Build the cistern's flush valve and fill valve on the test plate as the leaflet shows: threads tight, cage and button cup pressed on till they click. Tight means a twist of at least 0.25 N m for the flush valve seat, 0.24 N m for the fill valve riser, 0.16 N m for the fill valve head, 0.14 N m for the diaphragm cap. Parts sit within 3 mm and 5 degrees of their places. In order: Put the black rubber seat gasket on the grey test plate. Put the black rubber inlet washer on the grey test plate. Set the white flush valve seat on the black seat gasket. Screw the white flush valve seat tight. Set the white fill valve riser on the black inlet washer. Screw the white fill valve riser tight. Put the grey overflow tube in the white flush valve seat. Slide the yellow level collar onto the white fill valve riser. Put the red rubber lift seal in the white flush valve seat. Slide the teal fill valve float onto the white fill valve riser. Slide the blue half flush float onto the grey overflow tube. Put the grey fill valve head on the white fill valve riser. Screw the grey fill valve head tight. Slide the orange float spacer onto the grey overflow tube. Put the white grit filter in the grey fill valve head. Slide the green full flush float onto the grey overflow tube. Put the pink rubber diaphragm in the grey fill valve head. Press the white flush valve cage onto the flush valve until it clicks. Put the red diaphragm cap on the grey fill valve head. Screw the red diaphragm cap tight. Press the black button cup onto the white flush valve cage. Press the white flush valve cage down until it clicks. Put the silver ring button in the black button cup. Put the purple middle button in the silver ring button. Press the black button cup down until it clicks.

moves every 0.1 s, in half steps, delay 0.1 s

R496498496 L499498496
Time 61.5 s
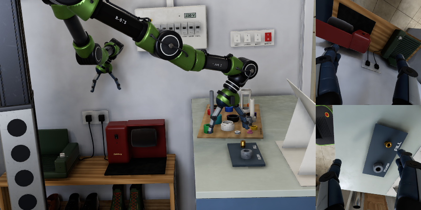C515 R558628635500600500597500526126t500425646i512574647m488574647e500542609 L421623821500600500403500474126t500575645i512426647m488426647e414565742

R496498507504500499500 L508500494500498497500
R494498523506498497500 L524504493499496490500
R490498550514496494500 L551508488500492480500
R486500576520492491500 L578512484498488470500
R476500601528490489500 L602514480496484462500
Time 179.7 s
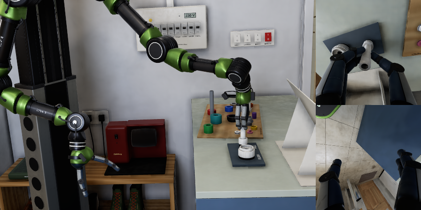C515 R435667615555583496578450538126t500425646i512574647m488574647e341576637 L575629643498600495545505589009t500512645i512485646m488486646e500555680

Lt500490497i500511496
hold
L499500501500504500500
L500500503499530499500t500489495m500510496
L501502501499560499500i500512495
L503502500499600499500
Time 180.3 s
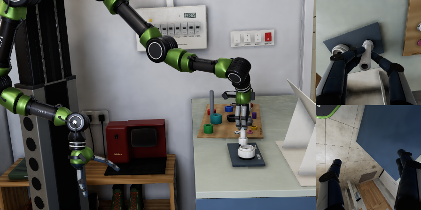C515 R435667614555583496578450538126t500425646i512574647m488574647e341576637 L575629643498600495556505583009t500512645i512485646m488486646e498558682

L503502497500630500500
L503500497500650500500
L503500497500656497500
L503500497499648496500
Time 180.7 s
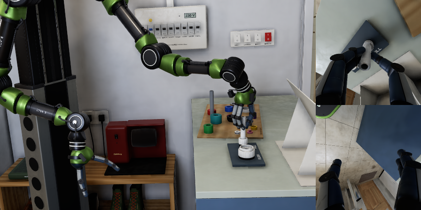C515 R435667615555583496578450538126t500425646i512574647m488574647e341576637 L575629643493600497593507535009t500512645i512485646m488487646e491566688

L503500497497630494500
L503500500497590494500
hold
hold
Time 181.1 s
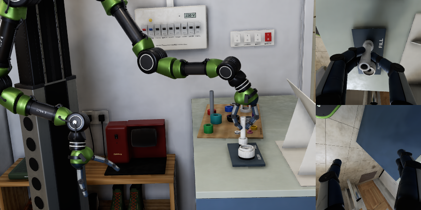C515 R435667615555583496578450538126t500425646i512574647m488574647e341576637 L575630642494600501596506472009t500512645i512485646m488486646e489569693

hold
hold
hold
L503500503500500494500t500492498i500509497m500508498
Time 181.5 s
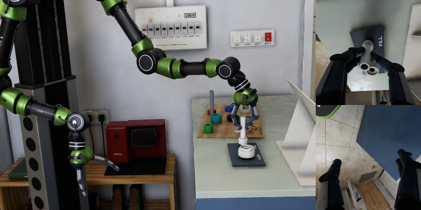C515 R435667614555583496578450538126t500425646i512574647m488574647e341576637 L576630642495600501594505466009t500512645i512484646m488486646e488569693

L501500504499498490500t500498499i500503499m500503499
L501500504500488492500t500501500i500499500m500499500
L501502504501472496500t500503500i500499500m500498500
L501504504501442504500t500504500i500497500m500497500
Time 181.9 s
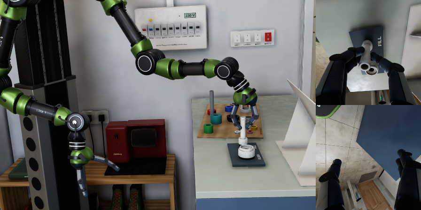C515 R435667614555583496578450538126t500425646i512574647m488574647e341576637 L576629642498600500595502469012t500513645i512483646m488484646e487570693

L501504504501412510500
L499504504499384513500i500497500
L499502504497366514500i500499500
L497502506496354516500t500503500i500501500
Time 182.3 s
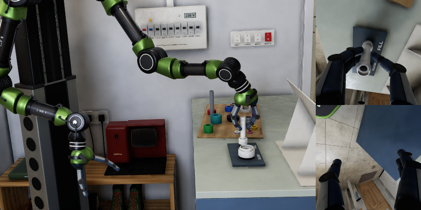C515 R435667615555583496578450538126t500425646i512574647m488574647e341576637 L576631643493600498598508516018t500516645i512480646m488482646e492565688

L499502507492348514500t500504500
L499502507490346513500i500501500m500499500
L497502508487346510500
L494500509487346507500
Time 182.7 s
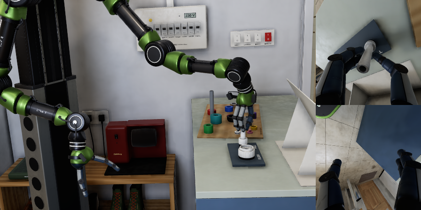C515 R435667615555583496578450538126t500425646i512574647m488574647e341576637 L575631643491598485556517581021t500520645i512481646m488481646e500557684

L493500507487346504500
L490500504492348503500
L492498503496348501500
L490498501499348501500
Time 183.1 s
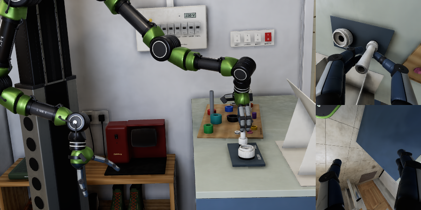C515 R435667615555583496578450538126t500425646i512574647m488574647e341576637 L575632643508597476468525591022t500520645i512481646m488481646e504554684

L492498500501346501500
L493498499501346501500t500501500
L494498497500346503500t500501501
L494498497500348503500
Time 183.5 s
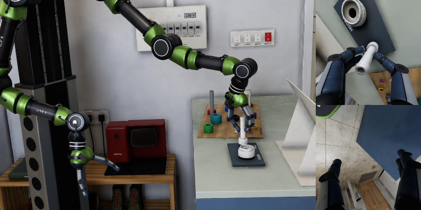C515 R435667615555583496578450538126t500425646i512574647m488574647e341576637 L574632643522597488415525547023t500521645i512481646m488481646e505553684

L496498496500346503500
L497498497500346503500t500499500
L497498497499346501500
L499498499499346501500
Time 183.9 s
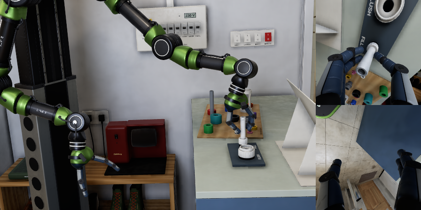C515 R435667615555583496578450538126t500425646i512574647m488574647e341576637 L575632642524597508408525469023t500521646i512481646m488481646e504554686

L500498497499348501500
L500498497499360501500
L500498497497380500500
L497498497497418500500
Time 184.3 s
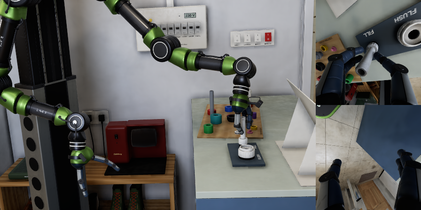C515 R435667615555583496578450538126t500425646i512574647m488574647e341576637 L575632642508597523465525410023t500521646i512481646m488481646e502557687

L499498499499454499500
L497498500
hold
hold
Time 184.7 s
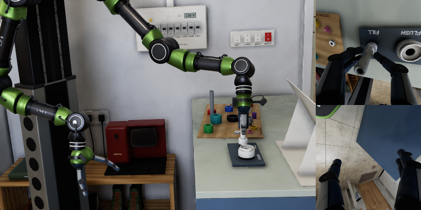C515 R435667615555583496578450538126t500425646i512574647m488574647e341576637 L575632642504597524484524404023t500521646i512481646m488481646e501558688

hold
Lt500495500i500503501m500503501
Lt500494500i500504501m500504501
Li500504500m500504500
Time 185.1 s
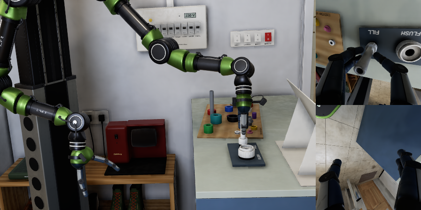C515 R435667615555583496578450538126t500425646i512574647m488574647e341576637 L575632642504597524484524404018t500517646i512483647m488482647e501558688

Lt500494500i500506500m500506500
L499498501500502500500t500499500i500506500m500506500
L499498501500504500500m500501500
L499500501500510500500t500497499i500501500m500503499
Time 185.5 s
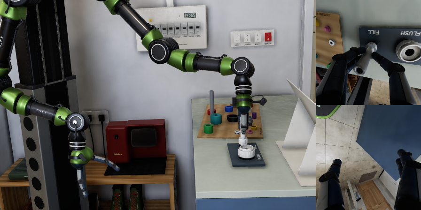C515 R435667615555583496578450538126t500425646i512574647m488574647e341576637 L575632642504597524483524405013t500516646i512488647m488485648e501558688

L497500500499522499500t500491497i500504498m500506497
L496500501500546500500t500486494i500507496m500510496
L494498503500574500500t500483493i500511495m500513495
L494498506500606500500
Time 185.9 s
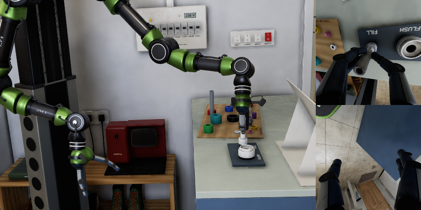C515 R435667614555583496578450538126t500425646i512574647m488574647e341576637 L574632642511597522458525413010t500514646i512489646m488486647e502557687

L494498506500630500500i500510496
L494498509500644500500i500509496
L496498510500650500500
L499498510500652500500
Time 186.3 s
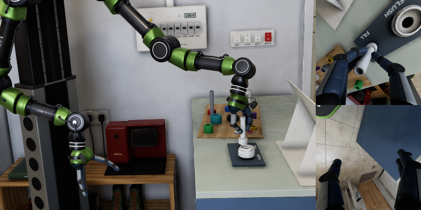C515 R435667614555583496578450538126t500425646i512574647m488574647e341576637 L574632642523597511414525456009t500514646i512489646m488486647e503555686

L500498511501652501500
L501498510501652501500
L504498510501654501500
L506498508503654500500
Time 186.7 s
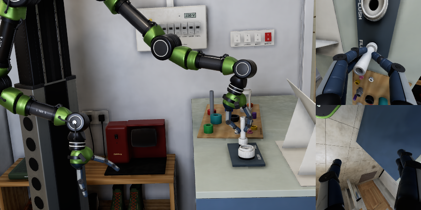C515 R435667615555583496578450538126t500425646i512574647m488574647e341576637 L573632643523597490409525534009t500515646i512489646m488486647e504553685

L509498508501654499500
L510498507501654499500
L511498506501654499500
L511498503503654497500
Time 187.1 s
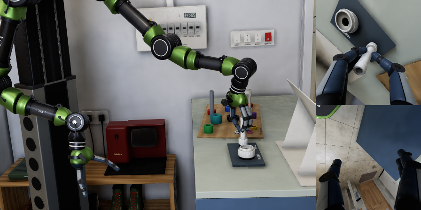C515 R435667615555583496578450538126t500425646i512574647m488574647e341576637 L574632643506597475473525593009t500514646i512489646m488486647e504554684

L511498503501654496500
L511498500501654496500
L511498497501654496500
L510498496499654496500
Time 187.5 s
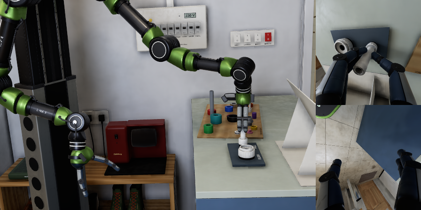C515 R435667615555583496578450538126t500425646i512574647m488574647e341576637 L574632644488597478541525588009t500514646i512489646m488486647e502556685

L508498494499654496500
L507498493499654496500
L506498491499652496500
L503498492499640496500
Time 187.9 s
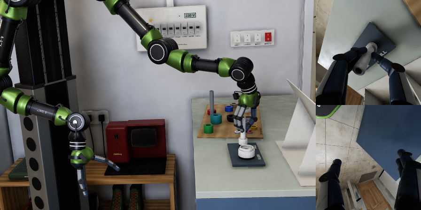C515 R435667615555583496578450538126t500425646i512574647m488574647e341576637 L575632643475597495595526520009t500514646i512489646m488486647e500558686

L503498492499622496500
L501498493499584496500
L500498494497548497500
hold
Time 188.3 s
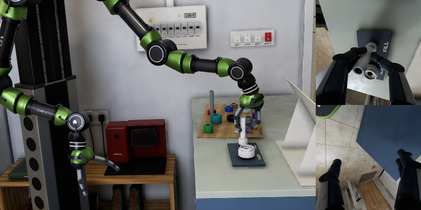C515 R435667615555583496578450538126t500425646i512574647m488574647e341576637 L576632643476597506594524478009t500513645i512488646m488485647e499560687

hold
hold
hold
L499496499500498500500t500490495i500508497m500510496
L499496499500494500500t500497499i500503499m500504499
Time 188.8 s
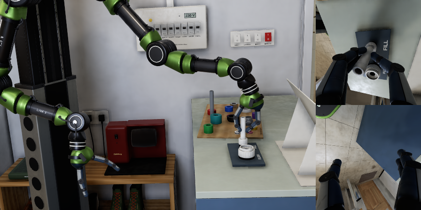C515 R435667615555583496578450538126t500425646i512574647m488574647e341576637 L576632643477597506594524475009t500513645i512488646m488485647e499560688

L499498499500486500500t500501500i500499500m500499500
L499498499499472499500t500502500i500498500m500498500
L499498501500442500500t500503500i500497500m500497500
L497498503500412500500t500504500i500496500m500496500
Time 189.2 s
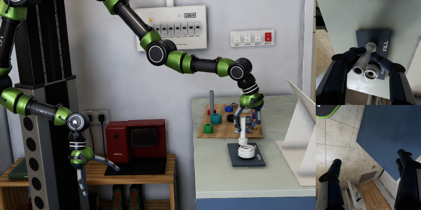C515 R435667615555583496578450538126t500425646i512574647m488574647e341576637 L576632643476597503596524487014t500516645i512486647m488482647e499560687

L496498504500384500500t500506500i500494500m500496499
L497498506500366500500t500504500i500494500m500498499
L497498506500356500500i500497500m500500499
L497498508501352499500
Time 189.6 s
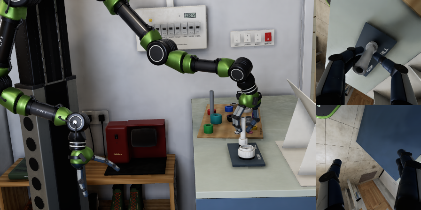C515 R435667614555583496578450538126t500425646i512574647m488574647e341576637 L575632643480597485578526557023t500521646i512480647m488480646e500558686

L496498507501350499500
L496496507503348500500
L494496506503348500500
L493498504501348501500
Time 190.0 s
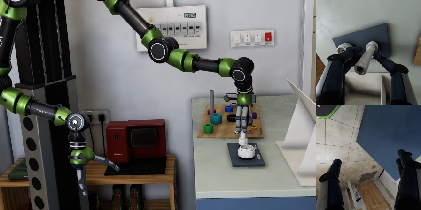C515 R435667615555583496578450538126t500425646i512574647m488574647e341576637 L575632643495597475522526594023t500521646i512480647m488480646e502556685

L493498504501350501500
L493498501501350501500
L492498503501350501500
L492498500501350501500
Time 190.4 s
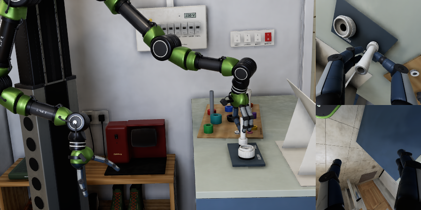C515 R435667615555583496578450538126t500425646i512574647m488574647e341576637 L575632643515597479446526580024t500521646i512480647m488480646e504554684

L493498499500350503500
L494498497500350503500
L494498497500350503500
L496498499500348503500
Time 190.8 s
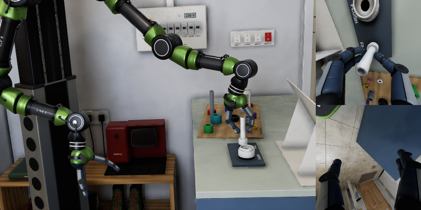C515 R435667615555583496578450538126t500425646i512574647m488574647e341576637 L574633642525597499404526506024t500521646i512480647m488480646e505553685

L497498497499348501500
L499498496497348503500
L499498496497350503500
L500498497497352503500
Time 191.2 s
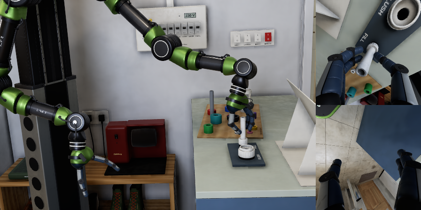C515 R435667615555583496578450538126t500425646i512574647m488574647e341576637 L575632642518597517429525434024t500521646i512480647m488480646e504555686

L499498499499362501500
L500498497497380500500
L499498499497418500500
hold
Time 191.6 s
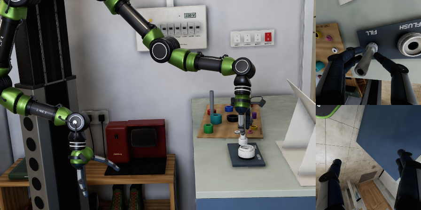C515 R435667615555583496578450538126t500425646i512574647m488574647e341576637 L575632642506597523476524406024t500521646i512480647m488480646e502557688

hold
hold
hold
hold
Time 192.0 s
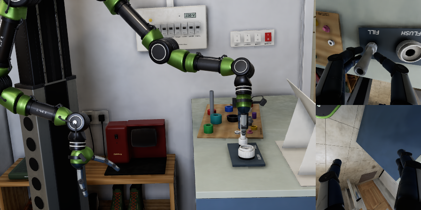C515 R435667615555583496578450538126t500425646i512574647m488574647e341576637 L575633642504597523484524404024t500521646i512480647m488480646e501558688

L497496500501500499500t500495500i500504500m500504500
Li500505500
Lt500495500i500505500m500504500
L497498500t500495500i500505500m500504500
L497498500500502500500t500495500i500505500m500505500
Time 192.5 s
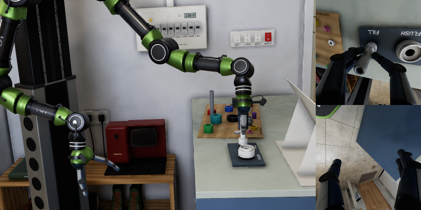C515 R435667615555583496578450538126t500425646i512574647m488574647e341576637 L574632642504597524484524404014t500516646i512485647m488484647e501558688

L497498500500504500500t500500499i500505500m500500501
L497498503500510500500t500497498i500502499m500502499
L497498503500520500500t500491496i500505497m500506497
L496498501500546500500t500486495i500508496m500510496
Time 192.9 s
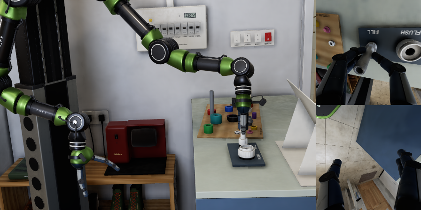C515 R435667615555583496578450538126t500425646i512574647m488574647e341576637 L574632642505597524480524405012t500515645i512487647m488485647e501558688

L494498503500574500500t500489496i500507497m500507497
L493498504500606500500
L493498507501628501500t500489496i500508497m500508497
L494498509501644501500t500488495i500509497m500509497
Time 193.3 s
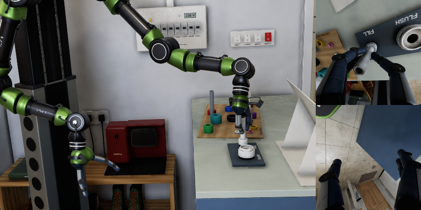C515 R435667614555583496578450538126t500425646i512574647m488574647e341576637 L574632642518597517431525432010t500514645i512487646m488485646e502557687

L494498509501650501500t500486494i500510496m500510496
L497498508501652501500
L499498510501652501500
L501498510501652501500m500509497
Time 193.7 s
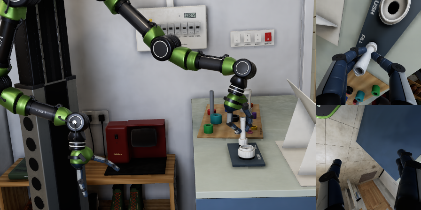C515 R435667615555583496578450538126t500425646i512574647m488574647e341576637 L573633642525597502403525494010t500514645i512488646m488486646e504554685

L503498508501654501500
L506498508501654501500
L507496507503654500500
L509498506503654500500
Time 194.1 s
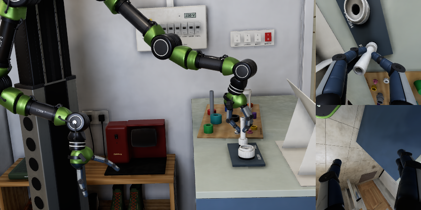C515 R435667615555583496578450538126t500425646i512574647m488574647e341576637 L574633643516597481438525574010t500514645i512488646m488486646e504553684

L507498504501654499500
L508498503501654499500
L508498500501654499500
L510498499503654497500
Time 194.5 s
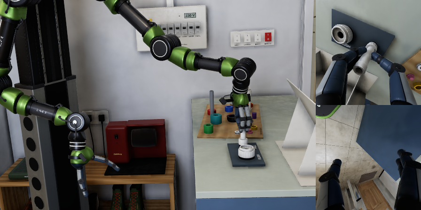C515 R435667615555583496578450538126t500425646i512574647m488574647e341576637 L574633644498597475502525597010t500514645i512488646m488486646e503555684

L508498497501654496500
L507498496500654497500
L506498494500654497500
L504498493500654497500
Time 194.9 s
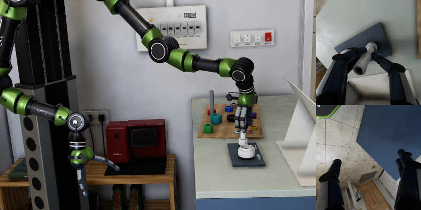C515 R435667615555583496578450538126t500425646i512574647m488574647e341576637 L575633643480597485573525564009t500514645i512488646m488486646e501557685

L503498492499652496500
L501498490497640497500
L500498492497622497500
L499496493497584497500
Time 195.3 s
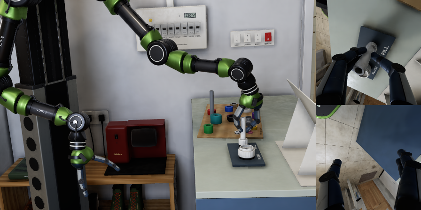C515 R435667615555583496578450538126t500425646i512574647m488574647e341576637 L575633643475597502597525495010t500514645i512488646m488486646e499559687

L499496496
L499496496499520499500
hold
hold
